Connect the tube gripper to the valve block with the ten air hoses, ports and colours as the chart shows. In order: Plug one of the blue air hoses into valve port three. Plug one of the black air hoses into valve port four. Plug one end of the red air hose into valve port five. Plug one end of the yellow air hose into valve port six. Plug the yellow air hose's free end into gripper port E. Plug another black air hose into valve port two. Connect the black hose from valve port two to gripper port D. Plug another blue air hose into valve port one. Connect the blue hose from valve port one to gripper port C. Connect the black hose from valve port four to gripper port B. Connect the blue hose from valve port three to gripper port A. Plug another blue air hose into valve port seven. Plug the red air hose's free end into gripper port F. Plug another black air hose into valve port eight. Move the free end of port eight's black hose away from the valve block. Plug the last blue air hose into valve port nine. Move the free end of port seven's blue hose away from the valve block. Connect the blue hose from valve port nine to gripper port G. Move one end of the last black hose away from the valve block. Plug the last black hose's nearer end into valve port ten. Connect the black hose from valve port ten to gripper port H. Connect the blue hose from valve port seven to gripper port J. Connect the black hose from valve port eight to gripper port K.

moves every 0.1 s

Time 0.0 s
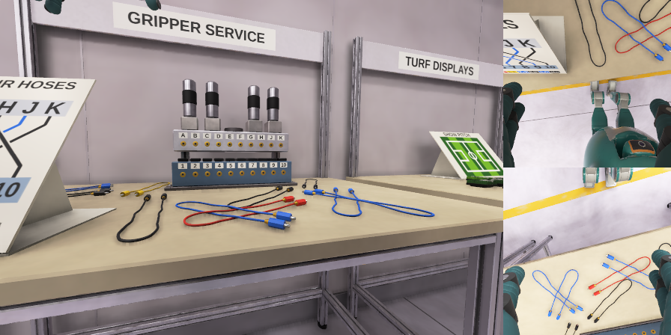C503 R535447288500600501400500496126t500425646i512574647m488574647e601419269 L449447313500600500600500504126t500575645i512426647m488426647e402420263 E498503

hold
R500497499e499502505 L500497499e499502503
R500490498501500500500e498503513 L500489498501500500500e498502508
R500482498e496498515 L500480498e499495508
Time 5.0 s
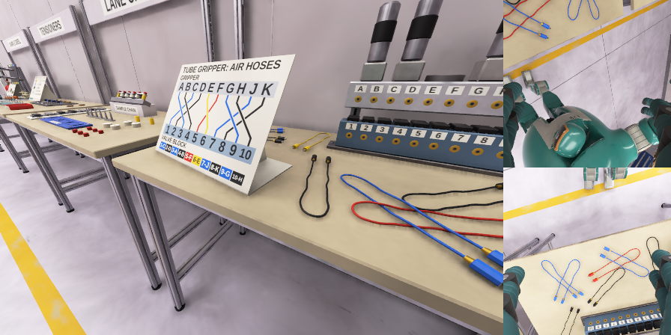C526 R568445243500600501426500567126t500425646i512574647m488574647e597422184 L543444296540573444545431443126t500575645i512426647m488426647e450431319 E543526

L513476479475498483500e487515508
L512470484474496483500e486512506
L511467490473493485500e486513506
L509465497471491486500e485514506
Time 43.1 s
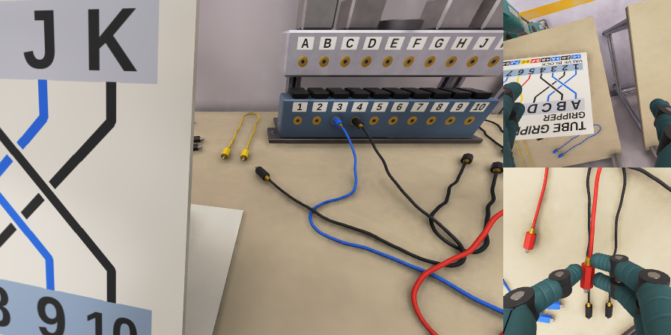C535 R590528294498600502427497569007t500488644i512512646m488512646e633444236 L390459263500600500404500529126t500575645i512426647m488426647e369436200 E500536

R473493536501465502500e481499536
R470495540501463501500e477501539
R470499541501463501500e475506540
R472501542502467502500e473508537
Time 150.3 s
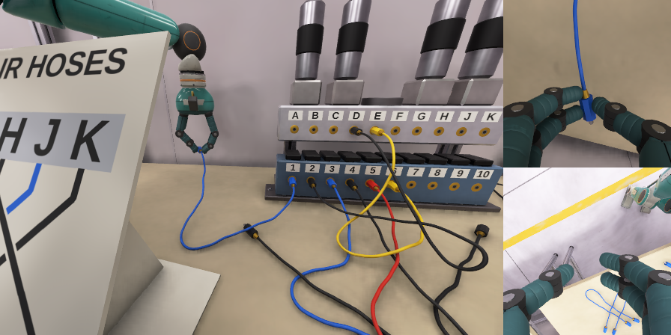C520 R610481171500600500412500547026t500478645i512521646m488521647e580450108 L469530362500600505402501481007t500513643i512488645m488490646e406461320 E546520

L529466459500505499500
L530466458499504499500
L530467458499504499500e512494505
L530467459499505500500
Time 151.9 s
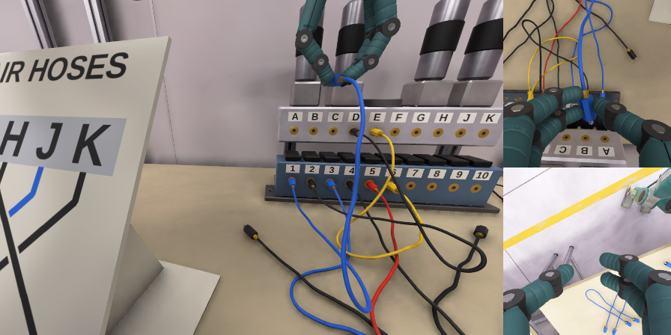C520 R610482171500600500412500547026t500478645i512521646m488521647e580450108 L533496313507600502401506515007t500513643i512488645m488490646e457455329 E546520

L531540533500505499500e517523502
L529538534500505498500e516521501
L522534534
L514530534501502499500
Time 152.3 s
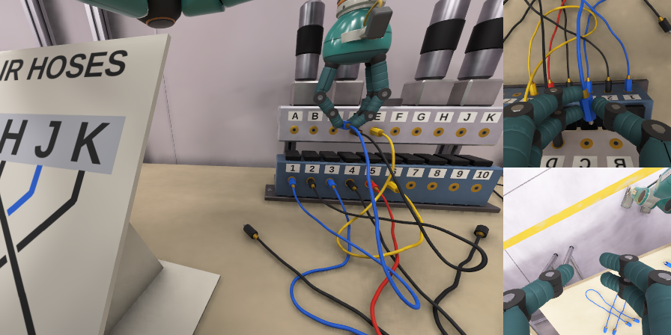C520 R610482171500600500412500547026t500478645i512521646m488521647e580450108 L544512327508600501402508520007t500513643i512488645m488490646e465464330 E546520

L507520527501501499500
L503514519
L500506510
hold
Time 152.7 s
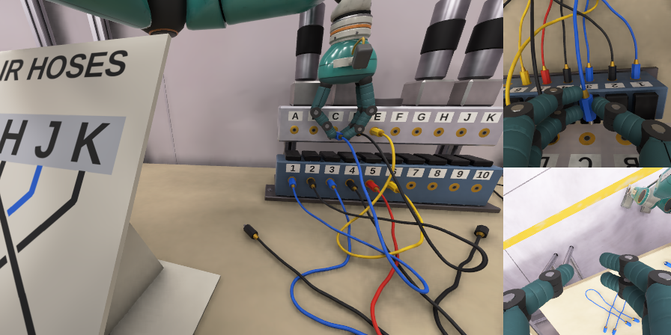C520 R610482171500600500412500547026t500478645i512521646m488521647e580450108 L545517334508600501403508521007t500513643i512488645m488490646e466467330 E546520

L500500501
hold
hold
L501500501501501500500
L502499503501502499500
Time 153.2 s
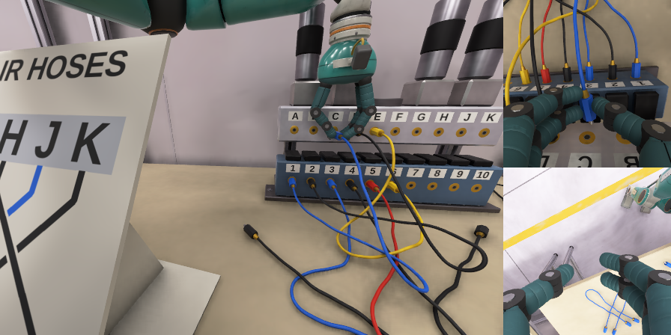C520 R610482171500600500412500547026t500478645i512521646m488521647e580450108 L546517334509600502403508522007t500513643i512488645m488490646e466467330 E546520

L503498504501503499500
L503498505502503499500
L503499505
L501500505
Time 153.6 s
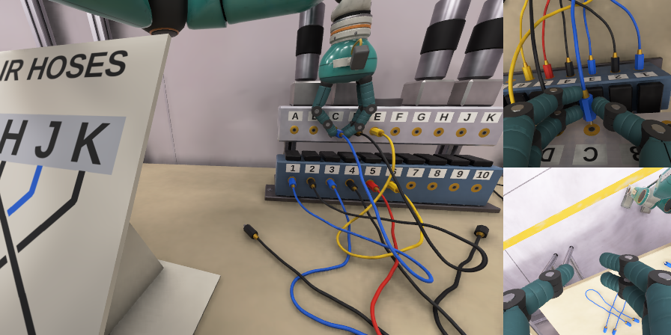C520 R610482171500600500412500547026t500478645i512521646m488521647e580450108 L547516337510599504404509525007t500513643i512488645m488490646e466467330 E546520

L500500505
L500500506
L500500506
L499499506
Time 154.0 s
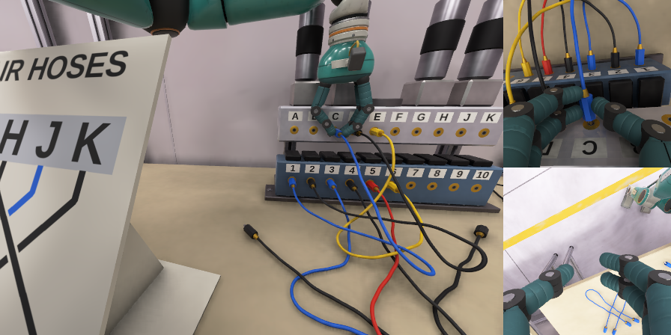C520 R610482171500600500412500547026t500478645i512521646m488521647e580450108 L547516339510599504404509526007t500512643i512488645m488489647e467467330 E546520

L499499508
L499500509
L499500511t500486494i500510496m500516493
L499499512
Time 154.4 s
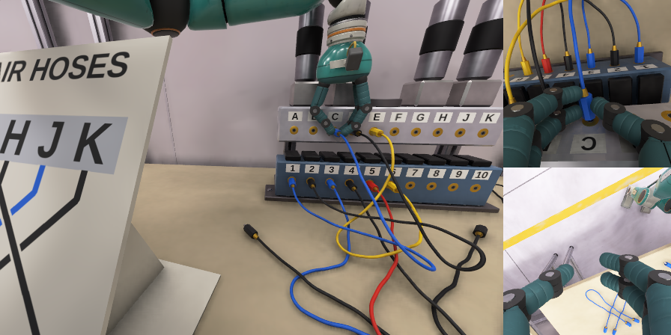C520 R610482171500600500412500547026t500478645i512521646m488521647e580450108 L547516340510599503404509526007t500512643i512487645m488489647e467467330 E546520

L499499513
L500499515501499500500
hold
L499500511
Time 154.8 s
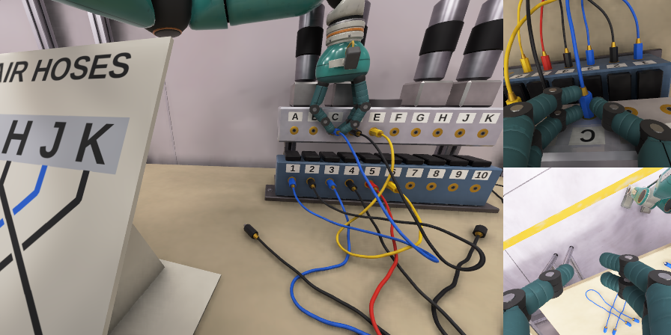C520 R610482171500600500412500547026t500478645i512521646m488521647e581450108 L547515341510599502404509526006t500511643i512487645m488489647e468467330 E546520

hold
hold
L499501507
L499502503
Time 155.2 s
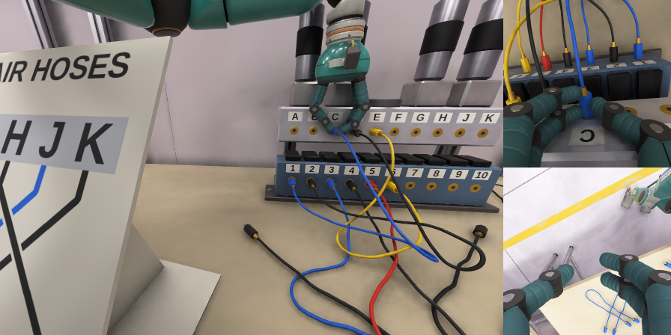C520 R610482171500600500412500547026t500478645i512521646m488521647e580450108 L547515341510599503404509526006t500511643i512487645m488489647e467467330 E546520

L499503500
L499503497t500487494m500516493
Lt500492496i500507497m500511495
Lt500501500i500499500m500500498
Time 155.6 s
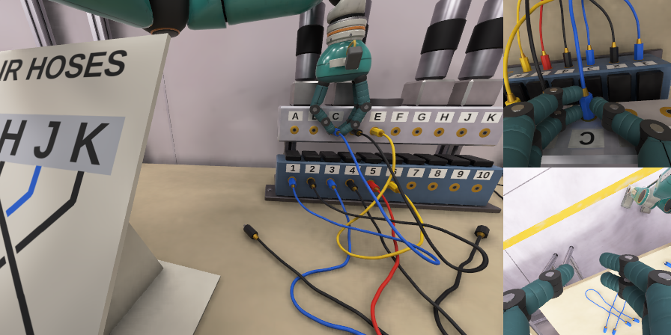C520 R610482171500600500412500547026t500478645i512521646m488521647e580450108 L547516340510599504404509526006t500511643i512488645m488489647e466467330 E546520

Lt500508502i500495502m500493500
L500502498t500508502i500494501m500492500
Lt500508503i500494502m500492501
L500500500t500503501i500497500m500497500
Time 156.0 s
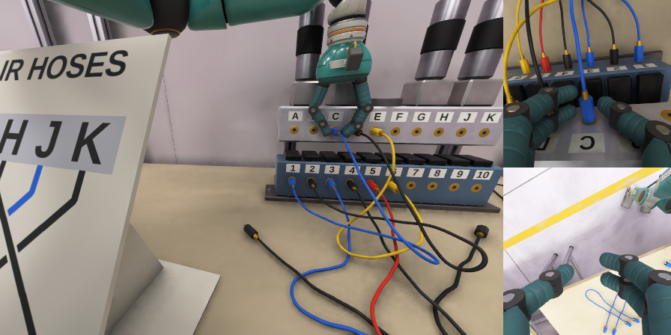C520 R610482171500600500412500547026t500478645i512521646m488521647e580450108 L547516340510599504404509525021t500520646i512481647m488481647e467467330 E546520

Li500499500
L500498499
L499494494
L499488488
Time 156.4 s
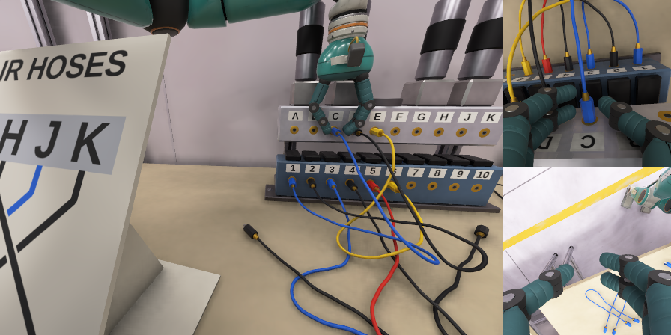C520 R610482171500600500412500547026t500478645i512521646m488521647e580450108 L547514338510599503404509525021t500520646i512481646m488481646e466467330 E546520

L497482481
L496479477500501500500
L496483483500502500500e498488499
R500501501 L494490491500503501500
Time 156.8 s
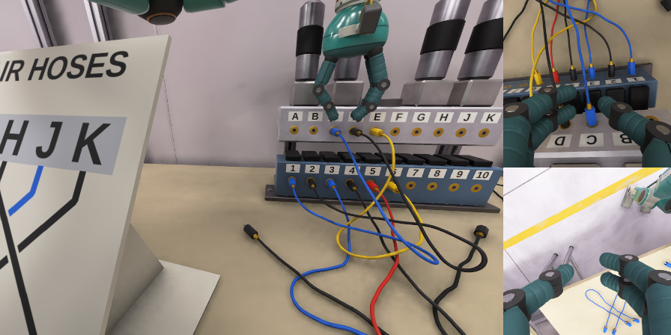C520 R610482171500600500412500547026t500478645i512521646m488521647e580450108 L545507330510599504404509527021t500520646i512481646m488481646e465463330 E546520

R499503507500499500500 L488492496499504501500
R498506515500498500500 L480491499499506501500
R496509527500497500500 L467487502499508501500
R494513537500496500500 L456483502499511502500t500501500i500499500m500499500
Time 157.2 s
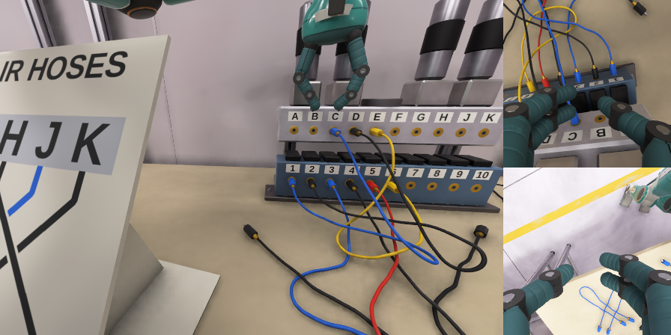C520 R609485180500600500410500544026t500478645i512521646m488521647e583449111 L533502330509600502408508538021t500520646i512481646m488481646e457460331 E546520

R492517545500496500500 L448479501499513502500
R492520550500495500500 L445478501499514503500
R492521552500495500500 L443478501500514503500
R492521552501495500500 L443478501499514503500t500501500i500499500
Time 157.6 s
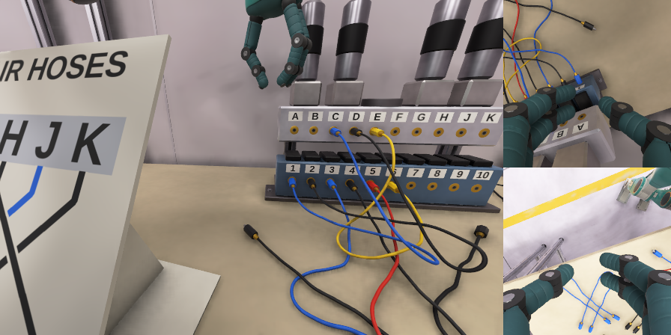C520 R605494202500600499407500537026t500478645i512521646m488521647e594445126 L509492330507600501417505556023t500521646i512480646m488480646e436456329 E546520

R492520553501494500500 L442476501499514503500
R492520553501494500500e520496548 L443477501499514503500m500499500
R492520553501495500500e516495551 L443477502500514502500
R492520552501495499500 L444477502500514502500t500501500i500499500
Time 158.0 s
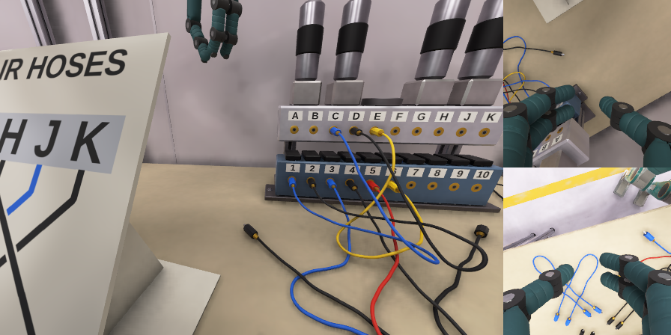C520 R601503225500600499404500529026t500478645i512521646m488521647e603443148 L484481331504600500431503573025t500521646i512480647m488480646e414450321 E546520

R492520552501494499500 L444477501499514503500
R492520552501494500500 L444477501499514503500m500499500
R493518547500495500500 L448479501500513502500
R494516541500496500500 L454481500500511502500
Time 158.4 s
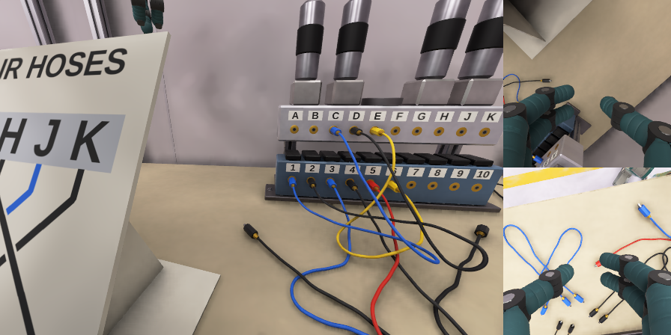C520 R598511247499600499402500521026t500478645i512521646m488521647e607445171 L460471331501600500448501585026t500522646i512479647m488479647e397445308 E546520

R496511529501497499500 L466486500500508502500
R498507519501498499500 L479491500500505501500
R499503509501499500500 L490496500500503501500
hold
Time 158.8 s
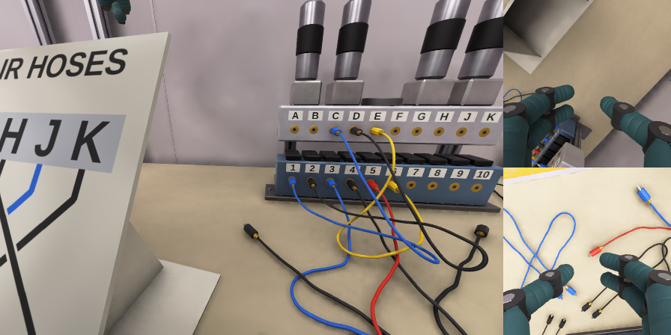C520 R597514254500600500402500519026t500478645i512521646m488521647e606448180 L452468331500600500454500589026t500522646i512479647m488479647e391444302 E546520

hold
hold
B499501503
B498504511
B496508524
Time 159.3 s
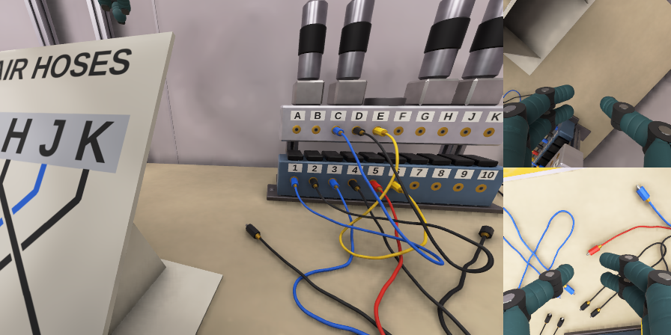C520 R597514254500600500402500519026t500478645i512521646m488521647e606448180 L452468331500600500454500589026t500522646i512479647m488479647e391444302 E546520

B493513537
R498500501 B490517547
L498500501 B488520557
B487522564
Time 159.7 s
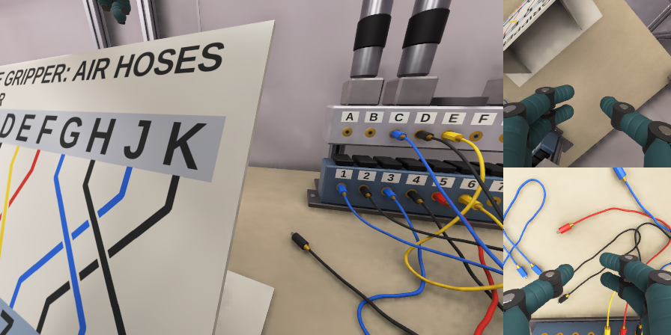C520 R597514254500600500402500519026t500478645i512521646m488521647e606448180 L452468331500600500454500589026t500522646i512479647m488479647e391444302 E546520

B486523569
B485524573
B484525576
B484525575
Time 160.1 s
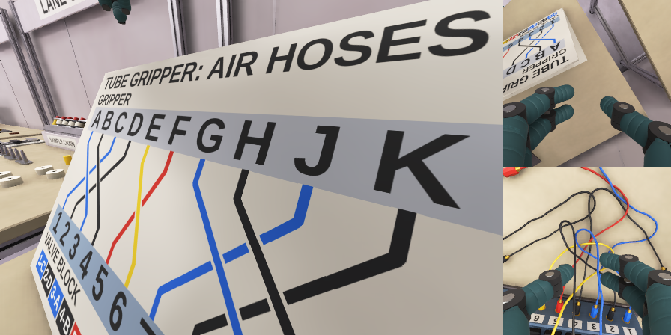C520 R597514254500600500402500519026t500478645i512521646m488521647e606448180 L452468331500600500454500589026t500522646i512479647m488479647e391444302 E546520

B485525572
B486523567
B488520560
B490517551
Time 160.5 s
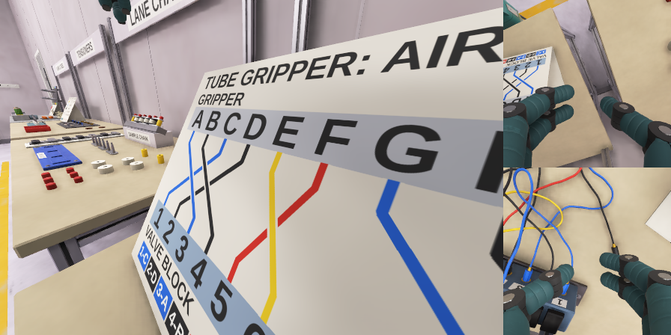C520 R597514254500600500402500519026t500478645i512521646m488521647e607448180 L452468331500600500454500589026t500522646i512479647m488479647e392444302 E546520

B492514541
B494510530
B496506518
hold
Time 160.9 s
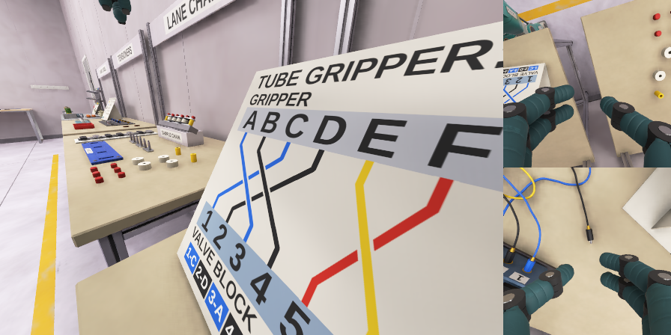C520 R597514254500600500402500519026t500478645i512521646m488521647e607448180 L452468331500600500454500589026t500522646i512479647m488479647e392444302 E546520

hold
hold
hold
hold
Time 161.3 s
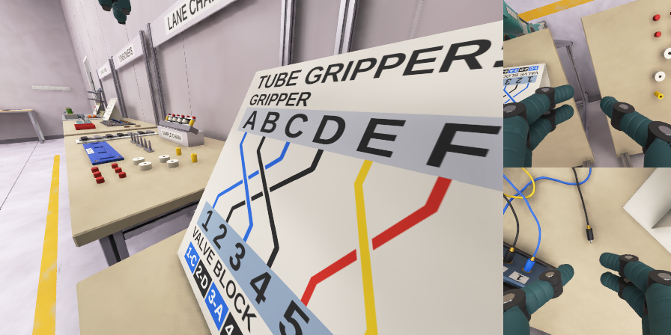C520 R597514254500600500402500519026t500478645i512521646m488521647e606448180 L452468331500600500454500589026t500522646i512479647m488479647e391444302 E546520

hold
hold
hold
R500507500500499500500
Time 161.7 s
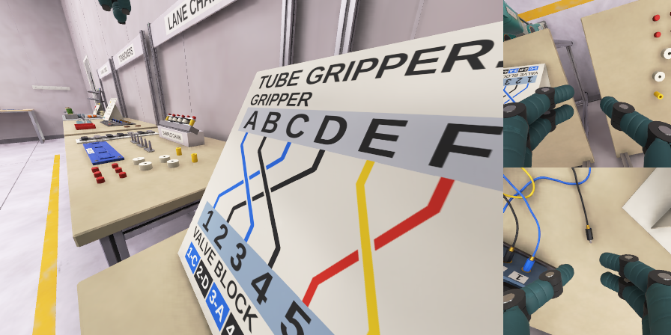C520 R597514254500600500402500519026t500478645i512521646m488521647e606448180 L452468331500600500454500589026t500522646i512479647m488479647e391444302 E546520

R499514501500498500500
R499522502500497500500
R499525502500497500500
R500521501500497500500
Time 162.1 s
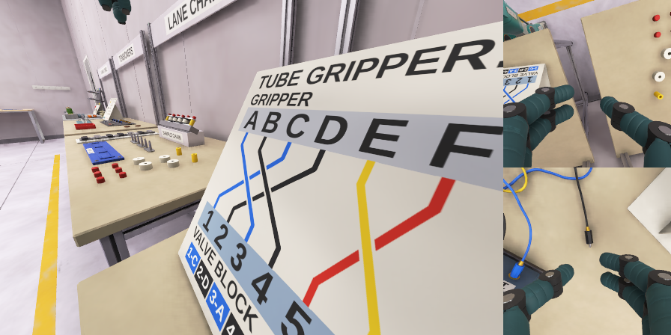C520 R596524255500600500401500515026t500478645i512521646m488521647e607452182 L452468331500600500454500589026t500522646i512479647m488479647e392444302 E546520

R500515501
R500518501500499500500
R499524501500498500500
R500531501e502512505
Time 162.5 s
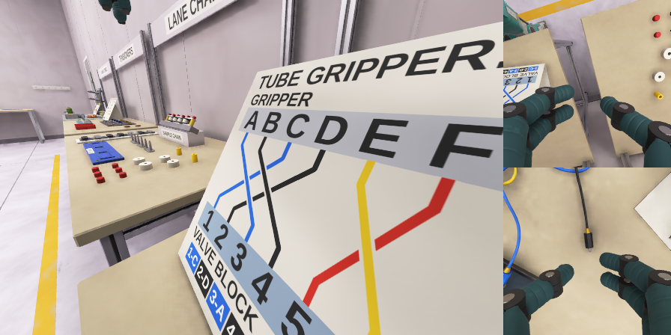C520 R596533256500600500401500512026t500478645i512521646m488521647e608457183 L452468331500600500454500589026t500522646i512479647m488479647e392444302 E546520

R500533500500499500500e501512505
R500528500
R500517500
R500509500
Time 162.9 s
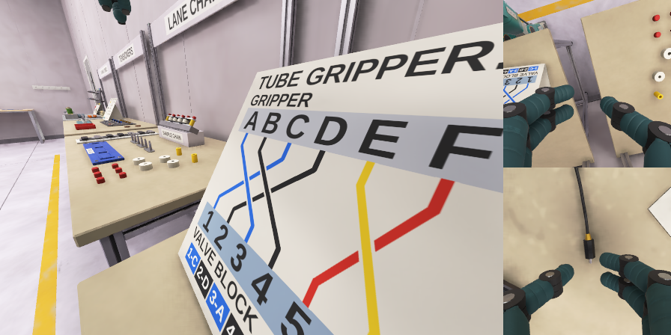C520 R596543256500600500401500511026t500478645i512521646m488521647e609462185 L452468331500600500454500589026t500522646i512479647m488479647e392444302 E546520

R500503500
hold
hold
R499505497501499500500
R498512494502497500500m500499500
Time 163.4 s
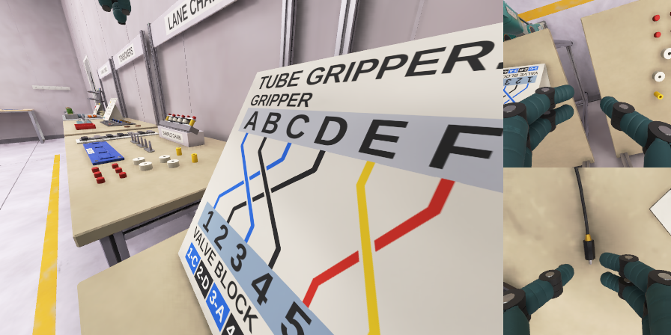C520 R596544255500600500401500511026t500478645i512521646m488521647e609463185 L452468331500600500454500589026t500522646i512479647m488479647e392444302 E546520

R497520493503496499500t500504499i500498499m500496499
R497524493502497499500t500503500i500497500m500497500
R498521495501498500500t500503499i500498500m500497499
R499515499t500509497i500493498m500493498
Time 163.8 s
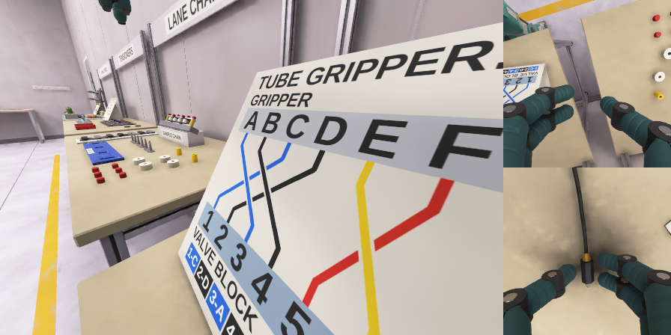C520 R595554253500600503400500506021t500480645i512519646m488518646e610467183 L452468331500600500454500589026t500522646i512479647m488479647e392444302 E546520

R500508500t500501500i500499500m500499500
Rt500505499i500497500m500496499
Rt500510497i500493499m500492498
Rt500515494i500489497m500488496
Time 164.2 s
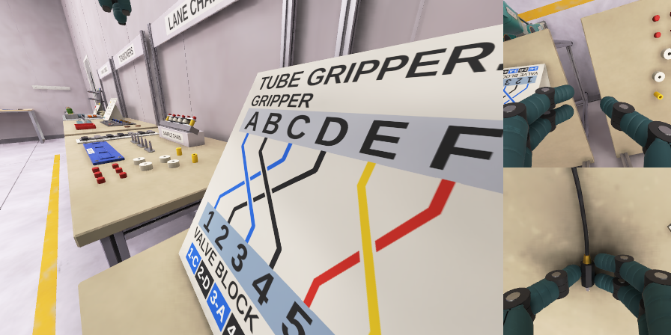C520 R595555253500600504400500506011t500486643i512515644m488514645e610468183 L452468331500600500454500589026t500522646i512479647m488479647e392444302 E546520

Rt500513495i500489497
Rt500513495i500488497m500488496
hold
hold
Rt500513494i500488496
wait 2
R501500500
hold
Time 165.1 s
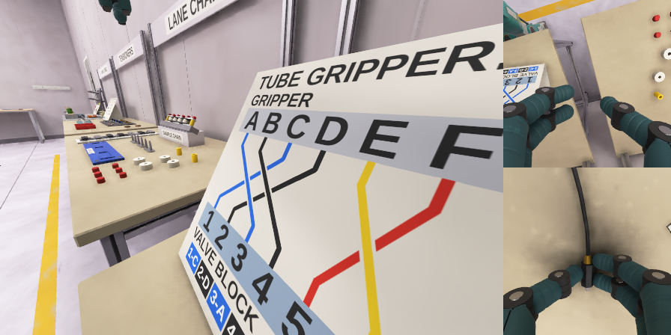C520 R595555253500600503400500506008t500488643i512514645m488513645e610468183 L452468331500600500454500589026t500522646i512479647m488479647e392444302 E546520

hold
hold
R500500500
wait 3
Rt500510496i500492497m500492497
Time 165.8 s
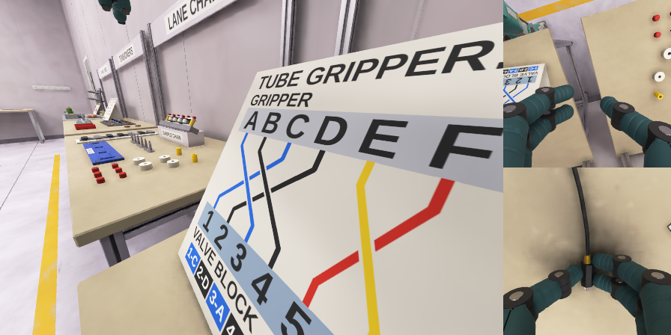C520 R595554253500600503400500506008t500488643i512513645m488513645e610468183 L452468331500600500454500589026t500522646i512479647m488479647e391444302 E546520

Rt500503499i500498499m500498499
R500501500t500499500i500501500m500501500
R501503498t500499500i500502500m500502500
R502505497i500500501m500499500
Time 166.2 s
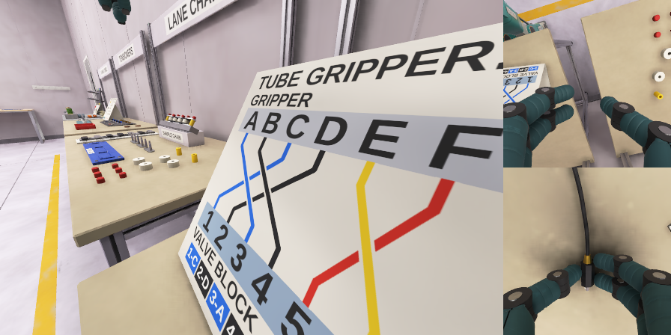C520 R595555253500600504400500506011t500486644i512515645m488514645e610468183 L452468331500600500454500589026t500522646i512479647m488479647e392444302 E546520

R502506497t500508498i500495499m500493498
R501508498t500514495i500489497m500488496
Rt500516493i500487496m500487495
hold
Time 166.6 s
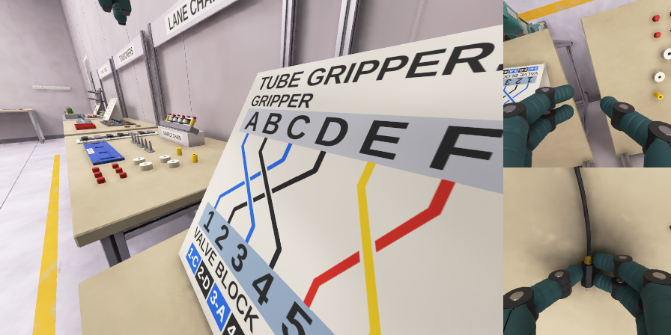C520 R595555253501600504400500506008t500488643i512514645m488513645e610468183 L452468331500600500454500589026t500522646i512479647m488479647e392444302 E546520

hold
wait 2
R501500500
hold
hold
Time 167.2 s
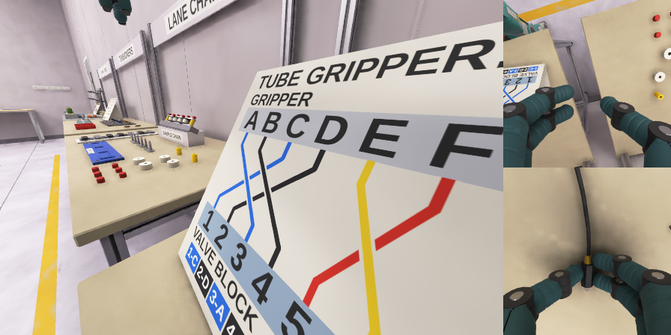C520 R595554253500600503400500506008t500488643i512514645m488513645e610468183 L452468331500600500454500589026t500522646i512479647m488479647e392444302 E546520

R500501500
hold
Rt500513494i500490496m500489496
Rt500506498i500495499m500495499
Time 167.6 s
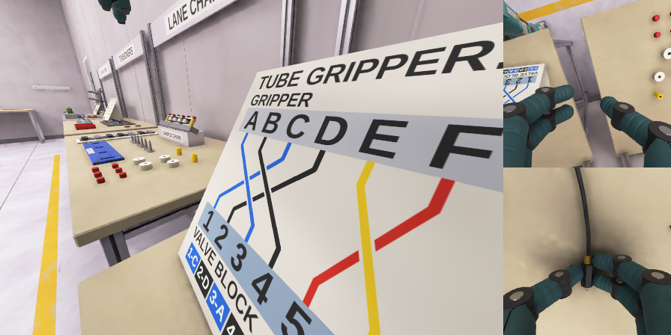C520 R595554253500600503400500506008t500488644i512514645m488513645e610468183 L452468331500600500454500589026t500522646i512479647m488479647e392444302 E546520

Rt500499500i500501500m500501500
Rt500498500i500502500m500502500
hold
hold
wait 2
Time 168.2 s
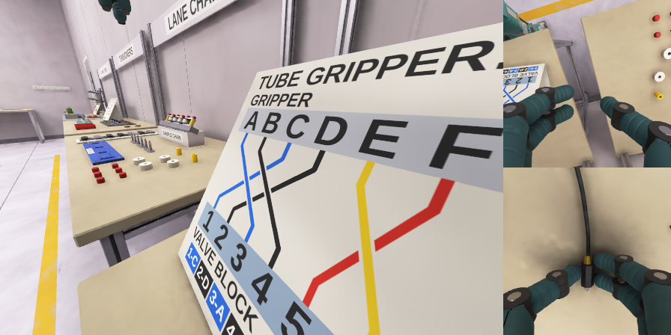C520 R595554253500600503400500506012t500486644i512515645m488515645e610468183 L452468331500600500454500589026t500522646i512479647m488479647e392444302 E546520

Ri500502501m500501500
R500500500t500499500
R500498500i500503501m500502500
R500490501499500500500t500497500i500504501m500502500
